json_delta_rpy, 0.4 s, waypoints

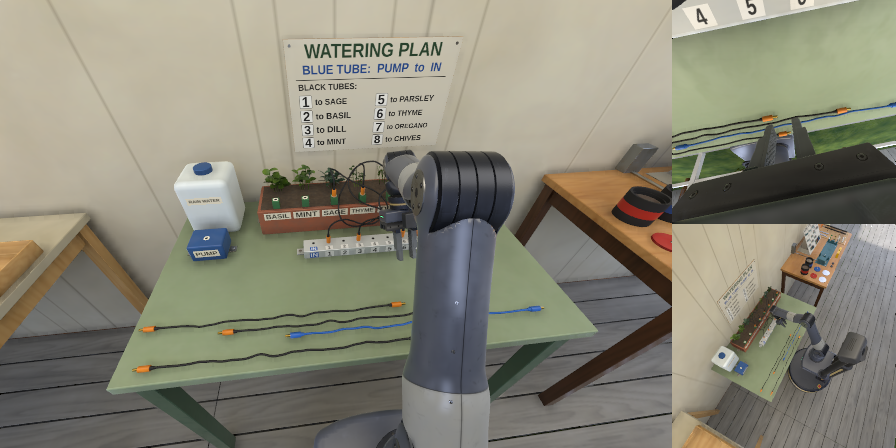R 469 -80 98, -51 -7 -86, 14 -99 0, 25. Base. Head -6 41. Camera 25 145 609, 75 -7 -66, -10 -100 0

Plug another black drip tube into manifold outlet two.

{"arm": {"position": {"x": -23.7, "y": 24.4, "z": -13.1}, "rotation": {"roll": -1.2, "pitch": 7.9, "yaw": 24.2}}, "base": {"forward": 0.1, "left": 0.0, "turn_left": 0.0}}
